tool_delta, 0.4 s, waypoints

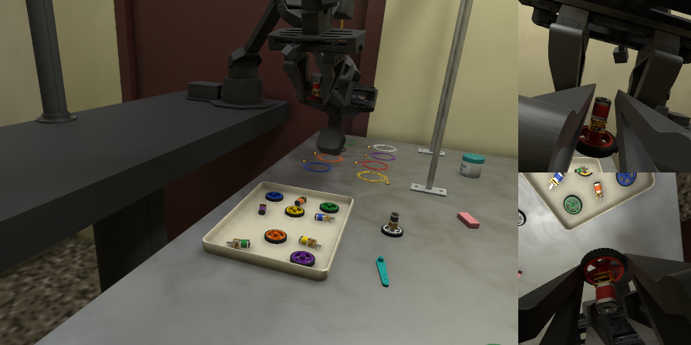R 99 97 635, 16 97 21, -83 1 56, 33. L 101 76 640, -51 -31 -80, -85 2 53, 17. Camera 296, 1 35 94, 100 -4 0

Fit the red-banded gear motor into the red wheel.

R500500500500500500490 L502500499503486500500
